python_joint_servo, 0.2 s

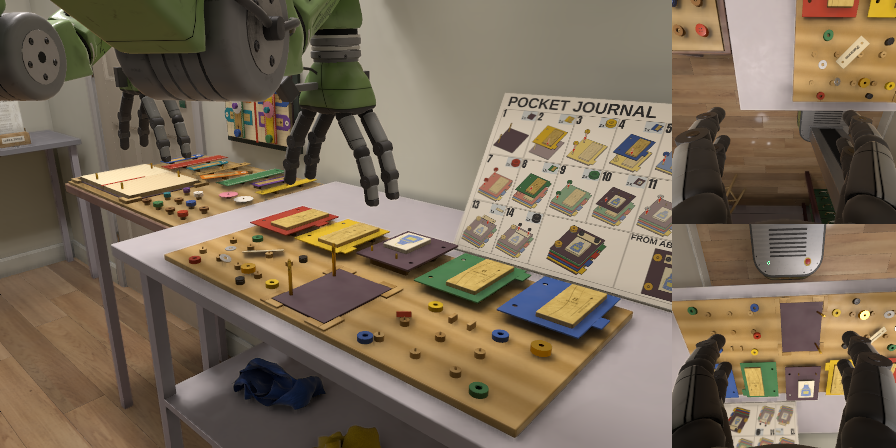R joints -28 -37 86 61 126 140 64, 388 -32 999, 0 0 -100, 0 100 0, 126, tips 18 -74 147, 18 74 147, -18 74 147, -18 -74 147. L joints 34 -39 76 77 62 -151 119, 344 374 999, 0 0 -100, 0 -100 0, 126, tips 18 74 147, 18 -74 147, -18 -74 147, -18 74 147. Torso joints 817. Base. Camera -100 -529 1183, 66 68 -33, 71 -70 -2
right.servo_j([-0.493, -0.650, 1.494, 1.060, 2.196, 2.449, 1.118])
right.gripper.move(0.126)
right.move_thumb(0.018, -0.074, 0.147)
right.move_index(0.018, 0.074, 0.147)
right.move_middle(-0.018, 0.074, 0.147)
right.move_ring(-0.018, -0.074, 0.147)
left.servo_j([0.588, -0.688, 1.330, 1.345, 1.086, -2.629, 2.069])
left.gripper.move(0.126)
left.move_thumb(0.018, 0.074, 0.147)
left.move_index(0.018, -0.074, 0.147)
left.move_middle(-0.018, -0.074, 0.147)
left.move_ring(-0.018, 0.074, 0.147)
torso.move(0.817)
base.move(0.000, 0.000, 0.000)

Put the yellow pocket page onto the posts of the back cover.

right.servo_j([-0.484, -0.651, 1.480, 1.074, 2.206, 2.433, 1.124])
right.move_thumb(0.018, -0.071, 0.147)
right.move_index(0.018, 0.071, 0.147)
right.move_middle(-0.018, 0.071, 0.147)
right.move_ring(-0.018, -0.071, 0.147)
left.servo_j([0.583, -0.681, 1.323, 1.345, 1.087, -2.630, 2.049])
left.move_thumb(0.018, 0.072, 0.147)
left.move_index(0.018, -0.072, 0.147)
left.move_middle(-0.018, -0.072, 0.147)
left.move_ring(-0.018, 0.072, 0.147)
